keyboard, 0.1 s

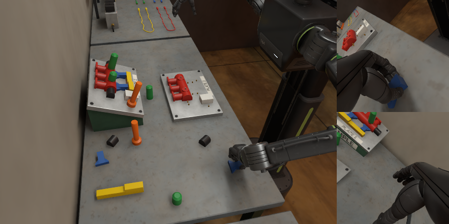R 82 473 1211, 0 100 0, -99 0 -17, 81, tips 13 -10 103, 18 89 104, 3 90 105, -11 90 102, -24 88 86. L 256 729 514, 0 100 0, 8 1 -100, 17, tips 13 -25 104, 20 -55 105, 5 -54 105, -8 -33 50, -17 -33 45. Base. Camera 749, 0 68 73, 100 0 0

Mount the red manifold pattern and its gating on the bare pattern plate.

L> a3 r9 w10 x15
